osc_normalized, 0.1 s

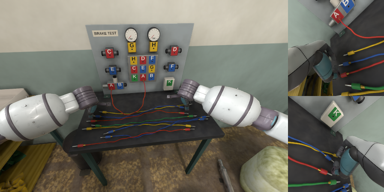R 810 -314 31, -1 -29 -96, 95 -29 7, 10, tips 24 37 133, 26 80 135, 9 55 93. L 766 301 33, -2 29 -96, -97 -23 -5, 10, tips 24 -36 133, 26 -80 135, 9 -54 93. Base. Head -3 38. Camera 255 -4 557, 79 -3 -62, -4 -100 0

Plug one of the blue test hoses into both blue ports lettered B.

[0.002, 0.018, -0.009, 0.008, -0.010, 0.001, 0.83, 0.000, 0.000, 0.000, 0.000, 0.000, 0.000, 0.000, 0.000, 0.000, 0.005, 0.000, -0.010, -0.009, 0.002, -0.105, 0.82, 0.000, 0.000, 0.000, 0.000, 0.000, 0.000, 0.000, 0.000, 0.000, 0.000, 0.000, 0.000, 0.000, 0.000]
